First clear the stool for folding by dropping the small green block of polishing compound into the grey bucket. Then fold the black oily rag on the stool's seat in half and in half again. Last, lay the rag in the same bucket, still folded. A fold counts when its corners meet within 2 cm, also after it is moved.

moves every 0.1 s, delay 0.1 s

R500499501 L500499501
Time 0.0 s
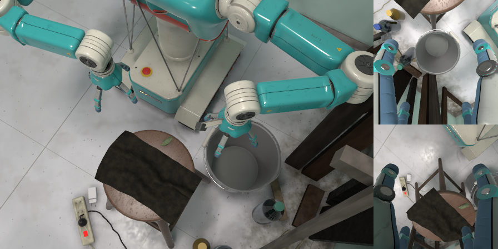C571 R447740358500600500586500449126t500427623i572500623m500572623r428500623e384697391 L529736325499600500414500551126t500573623i573500623m500427623r427500623e598694344

Li502500499r498500499
Li508500496r492500496
L501498500i514500492r486500492
Li519500488r481500488
R501498500 Li516500489r484500489
Li511500492r489500492
Li506500495r494500495
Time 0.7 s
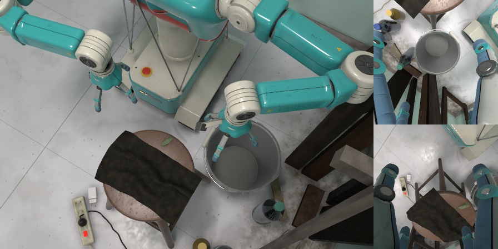C571 R447740358500600500586500449126t500427623i572500623m500572623r428500623e384697391 L529736325500600500414500551126t500573623i592500612m500427623r408500612e599694344

Li502500498r498500498
Li502500499r498500499
Ri502500499r498500499 Li501500500r499500500
Ri509500496r491500496 Li501500500r499500500
Ri512500494r488500494
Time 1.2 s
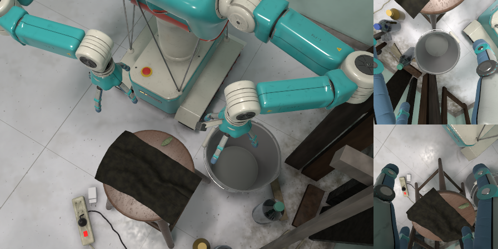C571 R447740358500600500586500449126t500427623i575500622m500572623r425500622e384697391 L529736325500600500414500551126t500573623i597500608m500427623r403500608e599694344

Ri520500488r480500488
hold
Ri512500491r488500491
Ri506500495r494500495
hold
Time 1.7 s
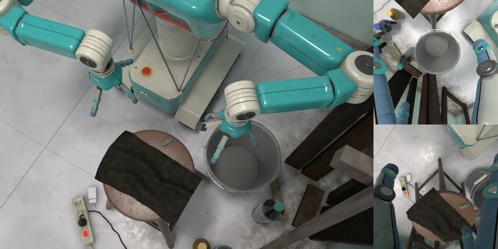C571 R447740358500600500586500449126t500427623i595500609m500572623r405500609e384697391 L529736325500600500414500551126t500573623i596500609m500427623r404500609e599694344

Rt500501500m500499500 Lt500499500m500501500
R497501498498502498500t500509500m500491500 L495500502500501500500t500491500m500509500
R493505495495505494500t500512500m500488500 L487503503499503501500t500488500m500512500
R488509491493508490500t500511500m500489500 L479505504498504501500t500489500m500511500e486500485
R485511487491511488500t500508499m500490499 L474507505498505501500t500492500m500511500
R483513484489513486500t500506500m500490500 L468509506498507502500t500494500m500511500
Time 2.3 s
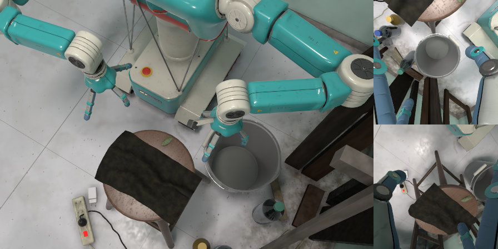C571 R443744353512599490579484440105t500441623i596500609m500559624r404500609e376702396 L521739326499600498417500555105t500559624i596500609m500441623r404500609e593695338

R480516482487515483500t500505500m500489500 L460512508498509502500t500495500m500511500
R477519481486517481500t500506500m500488500 L453514510498510502500t500495500m500511500e453536469
R476520479485518480500t500507500m500489500 L449514510497510503500t500494499m500511498e451524472
R476520479484518480500t500508500m500489500 L450515510497510503500t500493499m500511495e451519478
R476520479485518480500t500508500m500488500 L452517509497510503500t500492500m500512492e452522484
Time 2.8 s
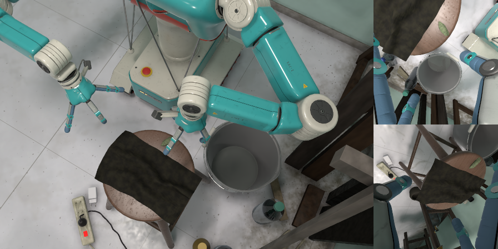C571 R431755342536583458545445430080t500450623i596500609m500543623r404500609e361721414 L496747330494600494428500569079t500550623i596500609m500458622r404500609e569711323

R477519479485518480500t500508500m500490500 L457519509497509503500t500492499m500513489e457522490
R479519481486516481500t500507500m500495500 L473526506498506502500t500492498m500512492
R482515483487514484500t500510500m500496500 L488528503499503501500t500491494m500511495
R487510488490511489500t500503499m500493498 L497523501t500489492m500503499
R492507493494507493500t500513497i498500502m500478493r502500502 L499516501t500488490m500504499
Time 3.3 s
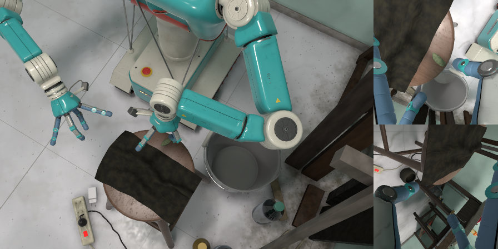C571 R421764331543558430506421439058t500462623i596500609m500533623r404500609e359739429 L483760332491599492435500576049t500537618i596500609m500474611r404500609e557721321

R496503496497503496500t500505500i500500499m500499500r500500499 L500507501t500489494
Rt500511498i499500501m500490497r501500501 L501501500t500492497
Rt500499501i501500499m500511503r499500499 Lt500497501
R501498501t500498501i503500497m500508502r497500498 Lt500501501i499500501m500509496r501500501
Ri502500498r498500498 Lt500506500i500500499m500501500r500500499
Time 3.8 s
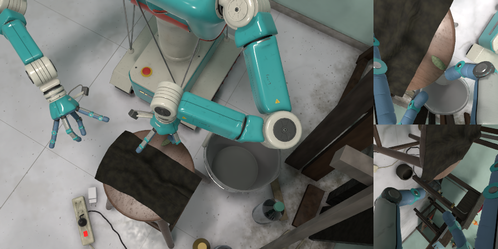C571 R420765330543554428501420440046t500469622i595500610m500528622r405500610e360741431 L483762332491599492435500576036t500526613i596500609m500477610r404500609e558722321

Ri502500498 Lt500495497m500502499
R501497501 L501498501t500496498m500496502
L501497501
Li502500498r498500498
Li502500498r498500498
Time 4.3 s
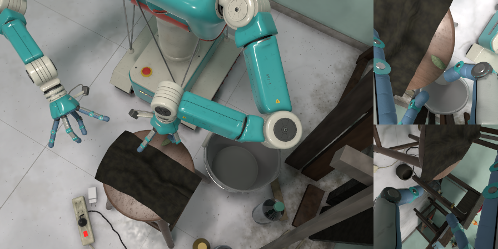C571 R420764330543554428501420440052t500467623i594500610m500532623r404500608e360741431 L483762332491599492435500576034t500524611i592500612m500476611r408500612e558722321

Li502500498r498500498
Li504500496r498500498
R501502501e501506500 L500502501r498500498e499507501
R501510501e504520501 L500510501501500500500r498500498e497521501
R501520501501500500500e505533501 L500519501e496535501
R500525500e505539501 L500524501e496541501
R500525500e505538501 L500524501500500500500r496500497e496540501
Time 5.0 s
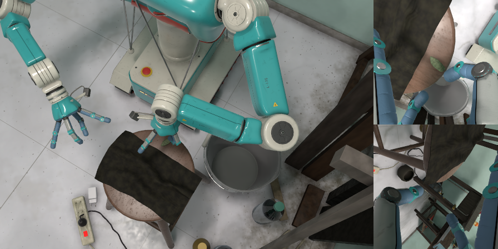C571 R420771331543555428501420439052t500467623i594500610m500532623r404500608e362753431 L483769332491599493435499576034t500524611i592500612m500476611r410500614e557735322

R500521500e504535501 L500521500e496537501
R500514500e503532499 L500516500499500500500e494533499
R500505500499500500500e502525498 L500507500r497500497e493526498
R500498500e502512499 L500499500r497500497e495514499
Lr497500497
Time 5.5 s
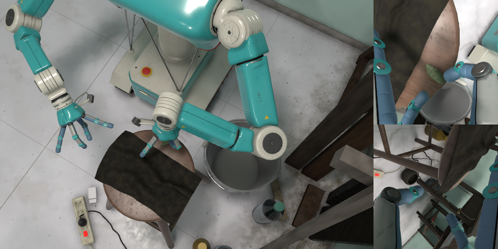C571 R420780330543554428501420440052t500467623i594500610m500532623r404500608e363767430 L483777332491599493435500576034t500524611i592500612m500476611r407500611e554750321

Lr498500498
L500500501500500500500
hold
L501505500499501500500r496500496
L501516499499504500500e510496500
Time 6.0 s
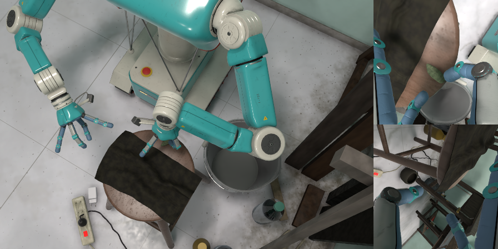C571 R420780330543554428501420440052t500467623i594500610m500532623r404500608e364767431 L483777332491599492435500576034t500524611i592500612m500476611r408500613e554750322

L502522499500504500500e512495501
L501521499500503501500e509501504
L501515500
L500506501
L500500501
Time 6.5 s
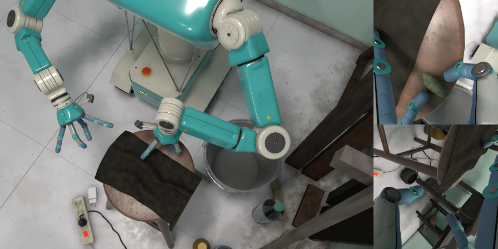C571 R420780330543554428501420440052t500467623i594500610m500532623r404500608e364767431 L484787332490599492439500579034t500524611i592500612m500476610r408500612e558750323

Lt500500501m500500501
hold
L500501501
L500504501501500499500
L500499500500500500500t500501501
L500498500500500500500m500500502
hold
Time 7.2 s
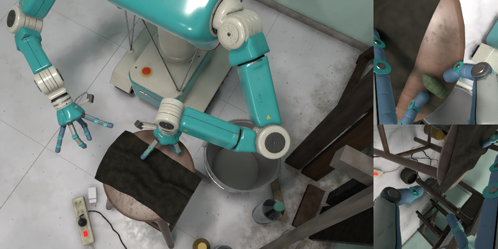C571 R420780330543554428501420440052t500467623i594500610m500532623r404500608e364767431 L484787332490599492439500579033t500523611i592500612m500477611r408500612e558750323

L500499501t500501501i502500498
Lm500499501
hold
Lt500498501i505500496m500502501
L500499501501500499500t500495500m500505500
hold
L500500501t500496500m500506500
Lt500497500m500505500
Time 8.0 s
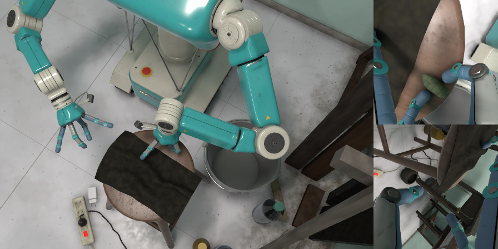C571 R420780330543554428501420440052t500467623i594500610m500532623r404500608e364767431 L483787332491599493439500579025t500519611i595500609m500481611r408500612e557750323

Lt500497500m500505500
Lt500497500m500505500
Lt500496500m500505500
Lt500496500m500505500
Lt500500499m500502499
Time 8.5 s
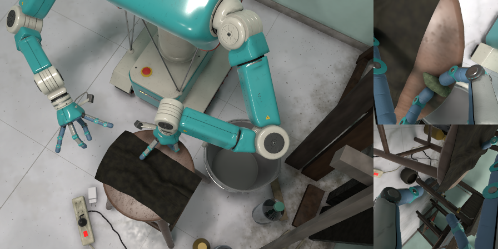C571 R420780330543554428501420440052t500467623i594500610m500532623r404500608e364767431 L483787332491599493439500579014t500515611i596500609m500487611r408500612e557750323

Lt500498498i498500501m500505497r498500498
Li495500504m500505496r501500501
Lt500496498i494500505m500506497r503500502
Li495500504m500505497r503500502
Lr503500502
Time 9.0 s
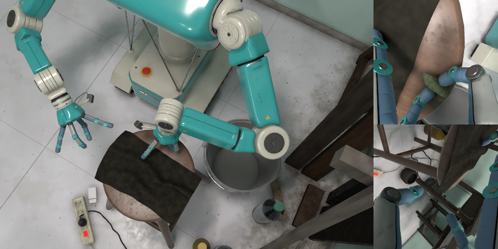C571 R420780330543554428501420440052t500467623i594500610m500532623r404500608e364767431 L483787332491599493439500579014t500515611i588500615m500488610r411500615e557750323

Li499500501r505500503
Lr506500504
hold
R501498500 L501495500r505500503
R502498499 L501490500
R502498499 L500481500501500498500e494484491
